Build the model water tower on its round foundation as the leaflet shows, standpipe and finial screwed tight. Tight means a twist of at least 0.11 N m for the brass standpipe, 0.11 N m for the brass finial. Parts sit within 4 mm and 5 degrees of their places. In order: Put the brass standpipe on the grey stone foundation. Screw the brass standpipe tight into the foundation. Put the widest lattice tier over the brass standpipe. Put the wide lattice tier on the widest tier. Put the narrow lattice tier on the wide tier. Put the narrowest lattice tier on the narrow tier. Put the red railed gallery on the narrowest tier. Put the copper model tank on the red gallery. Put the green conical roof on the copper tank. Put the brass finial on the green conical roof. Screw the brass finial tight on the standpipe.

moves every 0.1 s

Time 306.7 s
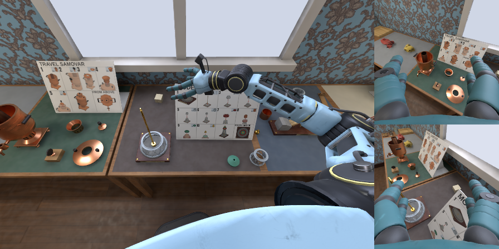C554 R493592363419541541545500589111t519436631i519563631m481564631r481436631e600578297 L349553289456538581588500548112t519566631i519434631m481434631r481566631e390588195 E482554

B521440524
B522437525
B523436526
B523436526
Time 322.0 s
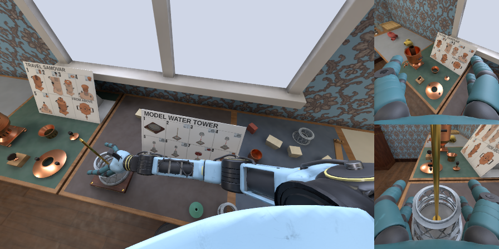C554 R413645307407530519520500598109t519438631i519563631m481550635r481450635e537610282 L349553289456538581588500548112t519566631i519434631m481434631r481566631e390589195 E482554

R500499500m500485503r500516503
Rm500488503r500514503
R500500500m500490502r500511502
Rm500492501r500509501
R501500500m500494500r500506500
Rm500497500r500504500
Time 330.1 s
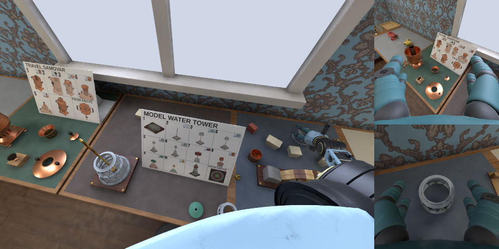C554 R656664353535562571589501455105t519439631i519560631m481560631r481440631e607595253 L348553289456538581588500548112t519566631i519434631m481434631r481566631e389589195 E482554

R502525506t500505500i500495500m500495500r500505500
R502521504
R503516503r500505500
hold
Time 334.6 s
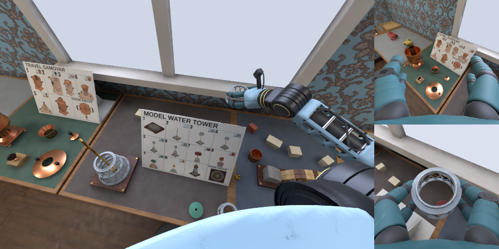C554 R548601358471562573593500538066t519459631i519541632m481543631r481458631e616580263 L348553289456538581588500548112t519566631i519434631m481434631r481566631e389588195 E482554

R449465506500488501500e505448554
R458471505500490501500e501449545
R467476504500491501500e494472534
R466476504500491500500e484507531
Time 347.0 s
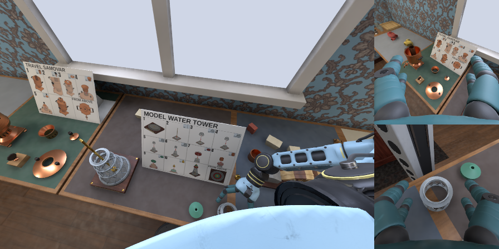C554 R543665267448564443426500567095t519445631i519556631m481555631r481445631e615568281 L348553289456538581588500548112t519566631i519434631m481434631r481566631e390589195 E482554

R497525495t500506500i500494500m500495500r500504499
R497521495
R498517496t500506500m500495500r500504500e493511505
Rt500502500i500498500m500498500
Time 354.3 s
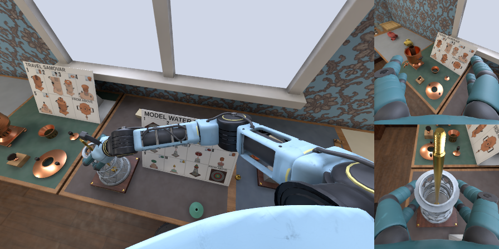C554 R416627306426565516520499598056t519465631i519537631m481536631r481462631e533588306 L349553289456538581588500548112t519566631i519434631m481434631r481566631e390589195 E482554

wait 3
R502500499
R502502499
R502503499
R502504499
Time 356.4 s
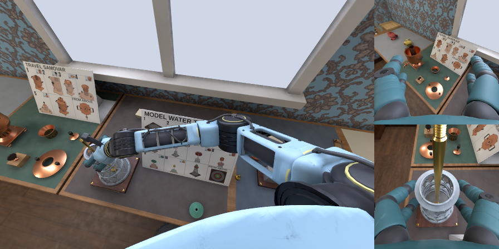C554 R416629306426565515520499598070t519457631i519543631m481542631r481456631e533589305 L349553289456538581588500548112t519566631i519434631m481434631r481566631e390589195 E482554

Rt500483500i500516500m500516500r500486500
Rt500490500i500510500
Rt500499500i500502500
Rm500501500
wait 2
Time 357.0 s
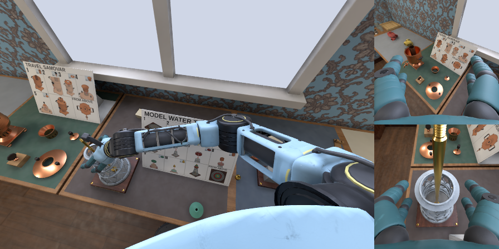C554 R416629306426566515520499598095t519445631i519556631m481556631r481444631e533589305 L349553289456538581588500548112t519566631i519434631m481434631r481566631e390589195 E482554

R505492499t500497500i500502500m500502500r500497500
R510484498
R516474496r500498500
R520468495m500501500e515490512
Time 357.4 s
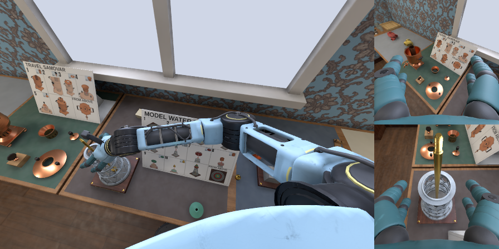C554 R420623305426565516520499598100t519442631i519558631m481558631r481442631e536588307 L349553289456538581588500548112t519566631i519434631m481434631r481566631e390589195 E482554

R523463495e517488513
R525461496500499500500t500495500i500506500m500506500r500495500e518486514
R530461502500495500500t500493500i500507500m500507500r500493500e527483516
R537463510500490500500r500494500e538478518
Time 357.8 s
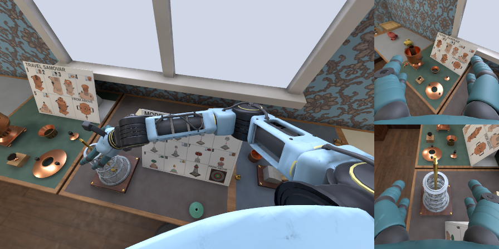C554 R428611305425565514517499598111t519436631i519563631m481563631r481437631e543583312 L349553289456538581588500548112t519566631i519434631m481434631r481566631e390589195 E482554

R547468524500483500500e552472518
R555472536499479501500
R560474544499479502500
R562475547499480503500
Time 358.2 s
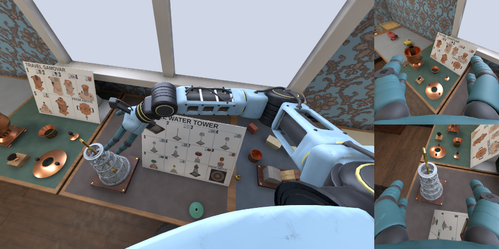C554 R446602317424565497495500600112t519435631i519565631m481565631r481435631e562575316 L349553289456538581588500548112t519566631i519434631m481434631r481566631e390589195 E482554

R562477547499483503500
R562479547499485502500
R563481546499489502500
R564482545500492502500
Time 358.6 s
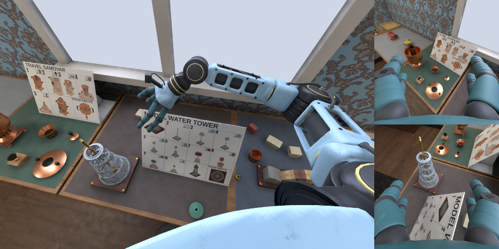C554 R466595333424563484480500598112t519435631i519565631m481565631r481435631e578571314 L349553288456538581588500548112t519566631i519434631m481434631r481566631e390589195 E482554

R566485544
R567488543499498501500
R568491542499501501500e528492487
R569496540499504501500e529491485
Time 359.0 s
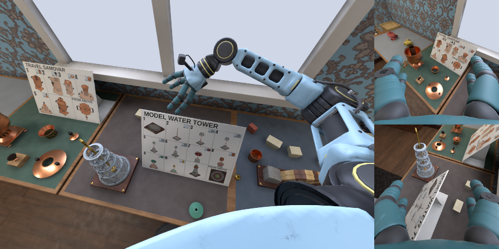C554 R488591347423561483478500598112t519435631i519565631m481565631r481435631e588568310 L349553288456538581588500548112t519566631i519434631m481434631r481566631e390589195 E482554

R571503536500508501500e532491481
R572511532500511501500
R571521526500515501500
R569531520500518501500
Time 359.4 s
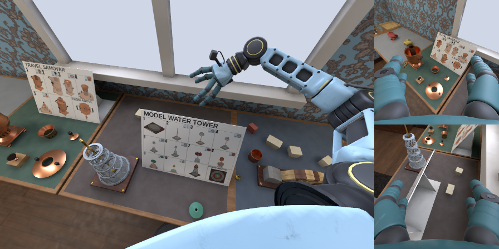C554 R511595359420560493492500600112t519435631i519565631m481565631r481435631e600566302 L349553288456538581588500548112t519566631i519434631m481434631r481566631e390589195 E482554

R564542513500521501500
R559550507500524500500
R553556503500527500500
R549560499500530500500
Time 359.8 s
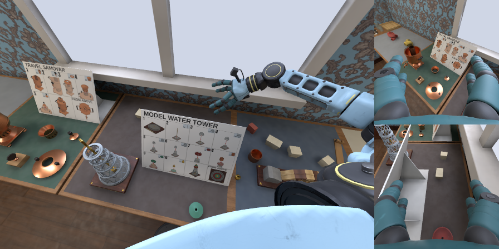C554 R531612362421559516520500598112t519435631i519565631m481565631r481435631e611563290 L348553289456538581588500548112t519566631i519434631m481434631r481566631e389589195 E482554

R545564497500534500500
R542566496500537500500
R539567495500540500500
R538568494500542499500
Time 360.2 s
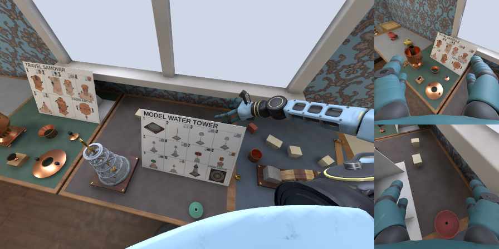C554 R545634363434559547559501581112t519435631i519565631m481565631r481435631e616560283 L348553289456538581588500548112t519566631i519434631m481434631r481566631e389589195 E482554

R536567494500544499500
R534564494500544499500
R528554494500540499500
R522543494500532499500
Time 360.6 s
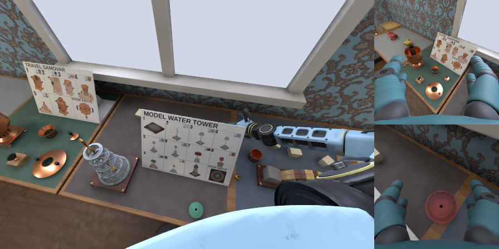C554 R557657362467560573592501540112t519435631i519565631m481565631r481435631e614572281 L348553289456538581588500548112t519566631i519434631m481434631r481566631e389588195 E482554

R513527496500521499500
hold
hold
hold
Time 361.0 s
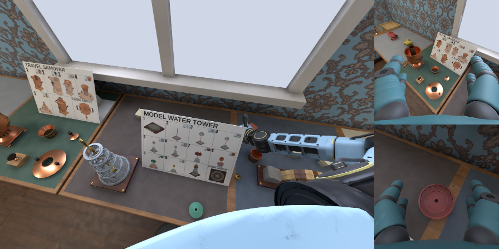C554 R559660362475560576595500532112t519435631i519565631m481565631r481435631e613575280 L348553289456538581588500548112t519566631i519434631m481434631r481566631e389588195 E482554

hold
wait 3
R499500500
hold
hold
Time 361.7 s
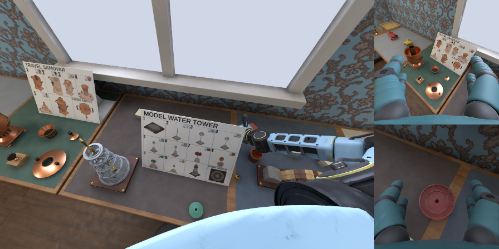C554 R559660362475560576595500531112t519435631i519565631m481565631r481435631e612575281 L348553289456538581588500548112t519566631i519434631m481434631r481566631e389589195 E482554

hold
R499509503
R497519506
R497523507
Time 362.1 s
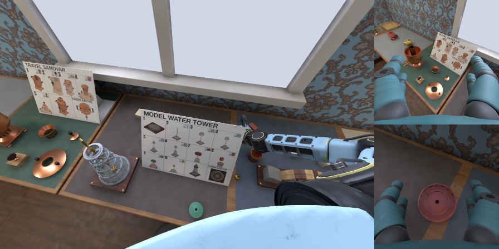C554 R558664364474560576595500532112t519435631i519565631m481565631r481435631e611578281 L348553289456538581588500548112t519566631i519434631m481434631r481566631e389589195 E482554

R498522507t500505500i500494500m500495500r500505500e488524497
R498519506e488521497
R499517505t500505500r500505500e489519498
R499512503t500504500i500497500m500496500r500504500e492512499
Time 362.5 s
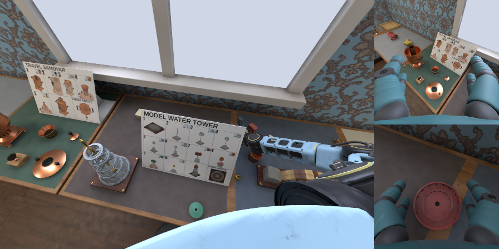C554 R557671366474560576595500532103t519440631i519559631m481560631r481440631e607585280 L348553289456538581588500548112t519566631i519434631m481434631r481566631e390589195 E482554

Rt500506501i500492502m500492502r500508502e495507500
Rt500502500i500499500m500498500r500502500
R500500499t500506501i500490502m500491502r500509502
Rt500503500i500498499m500499499r500502499
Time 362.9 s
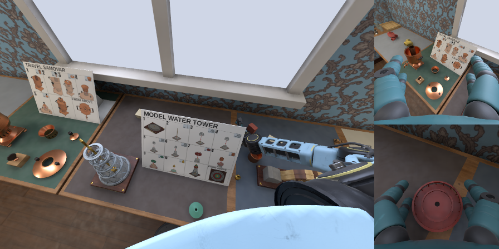C554 R557672366475560576595500532092t519445632i519554632m481554633r481446632e606587280 L348553289456538581588500548112t519566631i519434631m481434631r481566631e390589195 E482554

Rt500511500i500490499m500491499r500509499
Rt500510500i500492499r500508499
Rt500510499i500490499m500500499r500505499
Rt500503500i500493501m500492501r500509501
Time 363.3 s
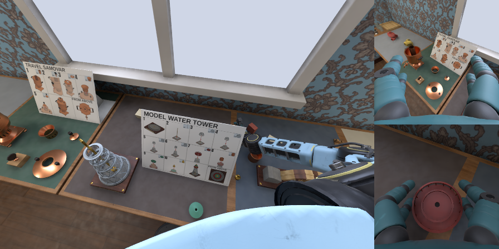C554 R557672366475560576595500532072t519456631i519544631m481553631r481450631e606587280 L348553289456538581588500548112t519566631i519434631m481434631r481566631e390589195 E482554

Rt500512500i500477499m500473501r500526500
Rt500522498i500463493m500455495r500542494
Rt500524497i500462491m500452493r500546492
Rt500494500i500513500m500489500r500508500
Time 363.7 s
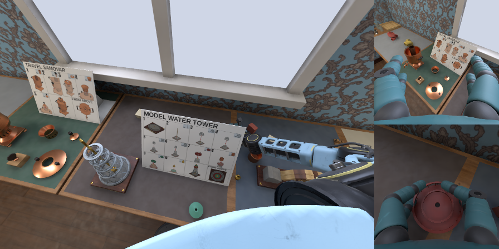C554 R557672366475560576595500532017t519477630i519511626m481551631r481453631e606587280 L348553289456538581588500548112t519566631i519434631m481434631r481566631e390589195 E482554

Ri500526503m500487499r500508500
Rm500485499r500509499
Rm500482499r500512500
Rm500481499r500515500
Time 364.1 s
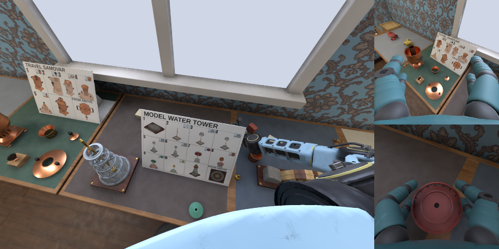C554 R557672366475560576595500531064t519460632i519540631m481550630r481450630e606587280 L348553289456538581588500548112t519566631i519434631m481434631r481566631e390589195 E482554

Rm500480499r500517500
Rm500479499r500519500
Rm500477499r500521500
Rm500476499r500522500
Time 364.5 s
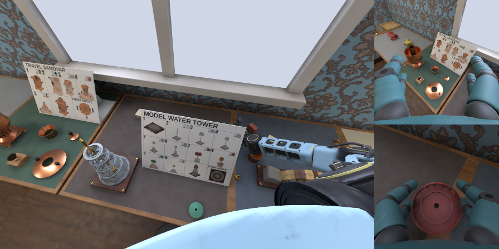C554 R557672366475560576595500531065t519460632i519541631m481550630r481450630e606587280 L348553289456538581588500548112t519566631i519434631m481434631r481566631e390589195 E482554

Rm500474498r500524499
Rm500472498r500525499
Rm500471498r500527499
R500495499m500469498r500528499
R500487499m500468497r500530498
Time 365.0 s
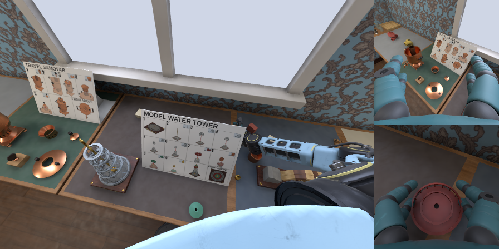C554 R557671366475560576595500531065t519460632i519541631m481549630r481451630e606587280 L348553289456538581588500548112t519566631i519434631m481434631r481566631e390589195 E482554

R500475499501498500500m500466497r500531498
R500463499501494500500m500465496r500533497
R498455499501487500500m500463496r500534497
R495452499500478501500m500462495r500536496
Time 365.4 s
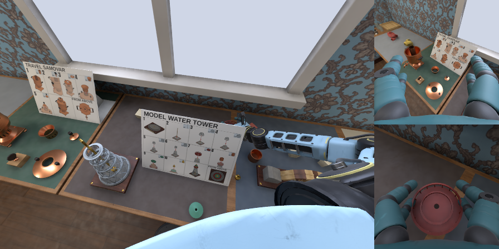C554 R556659366468559574592500540065t519459632i519541631m481549630r481451630e611578281 L348553289456538581588500548112t519566631i519434631m481434631r481566631e390589195 E482554

R491451498500471501500m500460495r500537496
R487450497500467501500m500459495r500538496
R484448495501466500500m500457494r500540495
R482447494501465500500m500456493r500541494
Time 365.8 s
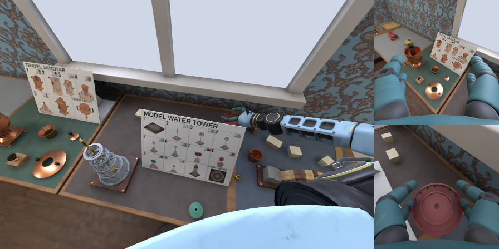C554 R551642365443559558571500570065t519459632i519541631m481550630r481452630e615566280 L348553289456538581588500548112t519566631i519434631m481434631r481566631e389589195 E482554

R479445494501465500500m500454492r500542494
R475443494501465500500m500453491r500543493
R472442493500466501500m500452491r500544493
R470441491500467501500m500451490r500545492
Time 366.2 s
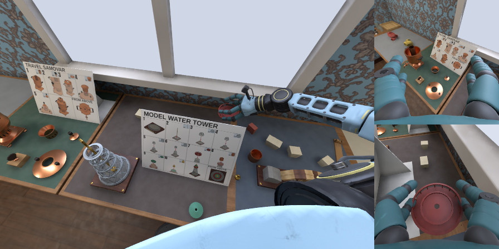C554 R542623362425558532539500592065t519459632i519541631m481550630r481452630e616561282 L348553289456538581588500548112t519566631i519434631m481434631r481566631e390589195 E482554

R467441489500468501500r500546492
R464441488500470500500r500547491
R460444486500472500500
R456447484500474500500
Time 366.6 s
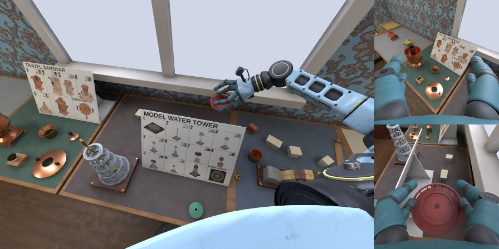C554 R529604357418558505505500600065t519459632i519541631m481550630r481452630e612566287 L348553289456538581588500548112t519566631i519434631m481434631r481566631e389589195 E482554

R451453481500477501500
R447458479500479501500
R444467476500482501500r500547490
R441476473501484501500
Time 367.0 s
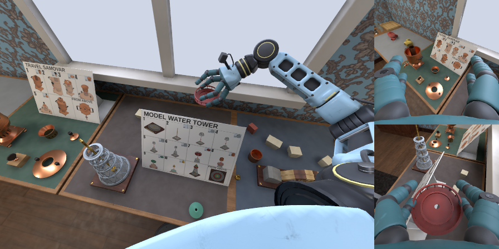C554 R511591350419557485481500598065t519459632i519541631m481550630r481452630e603572296 L349553289456538581588500548112t519566631i519434631m481434631r481566631e390589195 E482554

R439487470501487501500
R438496468500490501500
R438503467500492501500
R439507466500495501500
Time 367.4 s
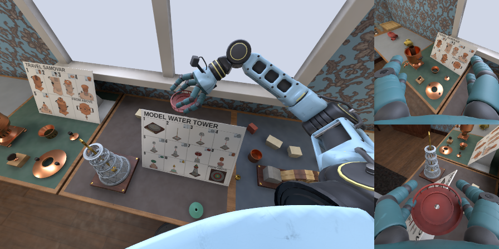C554 R490590339422557475469500595065t519459632i519541631m481550630r481452630e592577304 L349553289456538581588500548112t519566631i519434631m481434631r481566631e390589195 E482554

R440510466500497502500
R440510466
R440509466500502501500
R439507465500504501500
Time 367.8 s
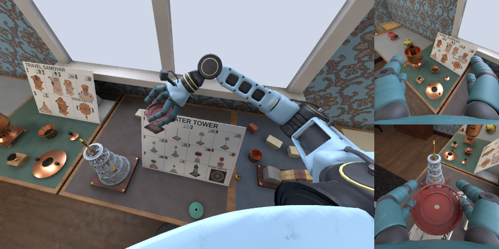C554 R470593327422556474468499595065t519459632i519541631m481550630r481452630e580582308 L349553289456538581588500548112t519566631i519434631m481434631r481566631e390589195 E482554

R439504465500507501500
R439499466500509502500e462505509
R439493466501512502500
R440488467501515502500
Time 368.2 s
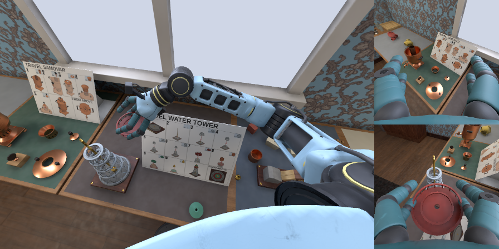C554 R448593316419556483478499598065t519459632i519541631m481550630r481453630e567584311 L349553289456538581588500548112t519566631i519434631m481434631r481566631e390589195 E482554

R445486469500515502500
R454485474500514502500
R468489482500510502500
R484493490500506501500
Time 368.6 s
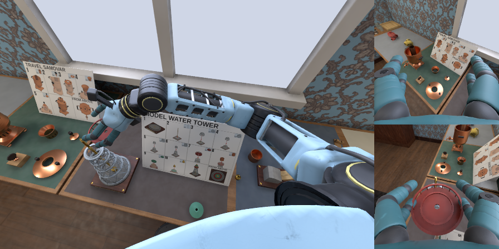C554 R433589308417555494492499600065t519459632i519541631m481550630r481453630e553584312 L349553289456538581588500548112t519566631i519434631m481434631r481566631e390589195 E482554

R495497496
hold
hold
hold
hold
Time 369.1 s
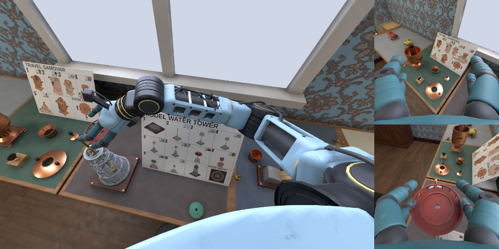C554 R432589308416555495494499600065t519459632i519541631m481550630r481453630e551584312 L349553289456538581588500548112t519566631i519434631m481434631r481566631e390589195 E482554

hold
hold
R503499499
hold
hold
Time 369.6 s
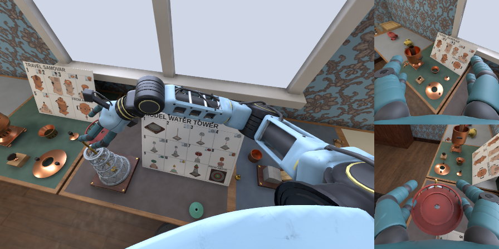C554 R433589308416555496494499600065t519459632i519541631m481550630r481453630e551585312 L349553289456538581588500548112t519566631i519434631m481434631r481566631e390589195 E482554

R502500499
hold
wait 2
R494499499500500501500
R486499498500500503500
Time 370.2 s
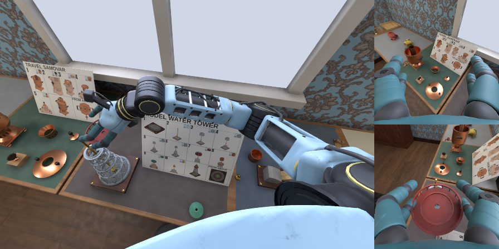C554 R432589308416554495494499600065t519459632i519541631m481550630r481453630e551585312 L349553289456538581588500548112t519566631i519434631m481434631r481566631e390589195 E482554

R475500497500500504500
R468501497500500505500
R464500496500500506500
R464501496500501507500
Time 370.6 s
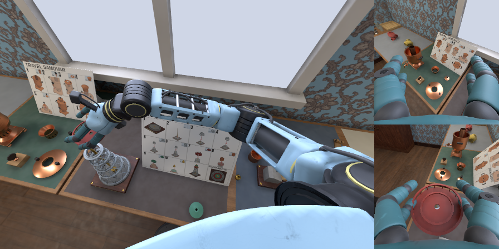C554 R422589307414550495494499600065t519459632i519541631m481550630r481453630e542586310 L349553289456538581588500548112t519566631i519434631m481434631r481566631e390589195 E482554

R469504496500501506500
R476507497500501505500
R487511498
R495513499e497503497
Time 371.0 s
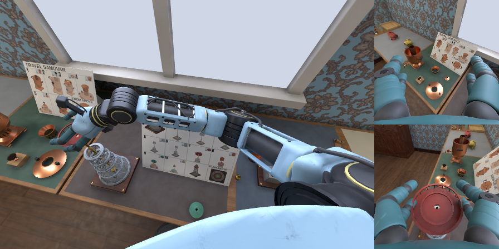C554 R413591306411545495494499600065t519459632i519541631m481550630r481453630e536587307 L349553289456538581588500548112t519566631i519434631m481434631r481566631e390589195 E482554

R500516499501500501500
R501517499
R502520499
R502523499
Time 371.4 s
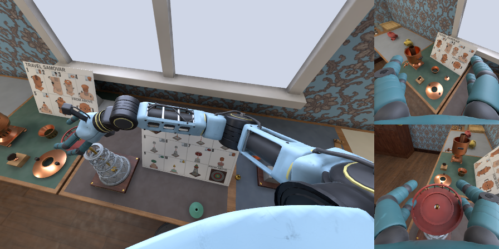C554 R412597306411545496494498600065t519459632i519541631m481550630r481453630e536589306 L349553289456538581588500548112t519566631i519434631m481434631r481566631e390589195 E482554

R502525500
R501526499
R501526499
R501526499
